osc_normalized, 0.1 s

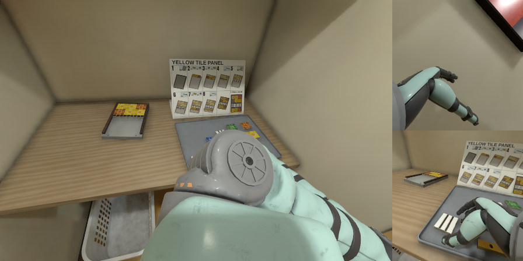R 54 -501 888, 59 23 -78, 37 -93 1, 37, tips 13 5 105, 13 73 105, 6 37 62. L 346 286 990, 79 -59 17, -55 -80 -25, 81, tips 13 10 103, 18 -89 104, 3 -89 105. Base. Head -78 41. Camera 58 -83 1401, 9 -74 -67, -97 -21 10

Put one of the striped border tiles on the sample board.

[0.046, -0.007, -0.031, 0.006, 0.001, 0.000, 0.00, 0.000, -0.009, 0.002, 0.000, 0.006, 0.000, 0.000, 0.000, 0.000, -0.002, 0.002, 0.000, 0.000, 0.000, 0.000, -1.00, 0.000, 0.000, 0.000, 0.000, 0.000, 0.000, 0.000, 0.000, 0.000, 0.000, 0.000, 0.000, 0.000, 0.000]
